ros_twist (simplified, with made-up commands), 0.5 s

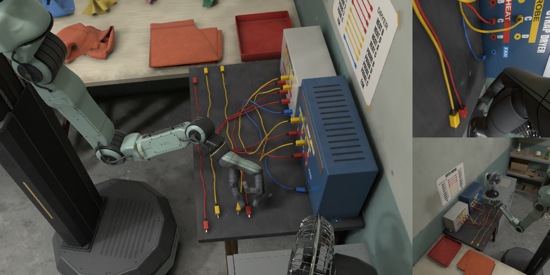R 652 -139 49, 18 -75 -64, 97 24 -1, 8, tips 20 37 149, 21 75 151, 8 53 90, -13 49 80. Base. Camera 713 -761 1222, -16 58 -80, 98 17 -7

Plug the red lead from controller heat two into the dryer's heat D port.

twist: {linear: {x: 0.003, y: -0.017, z: -0.009}, angular: {x: 0.00, y: 0.00, z: 0.00}}
gripper: {position: 0.008}
thumb: {thumb_x: 0.000, thumb_y: 0.000, thumb_z: 0.000}
index: {index_x: 0.000, index_y: 0.000, index_z: 0.000}
middle: {middle_x: 0.000, middle_y: 0.000, middle_z: 0.000}
ring: {ring_x: 0.000, ring_y: 0.000, ring_z: 0.000}
cmd_vel: {linear: {x: 0.000, y: 0.000}, angular: {z: 0.000}}
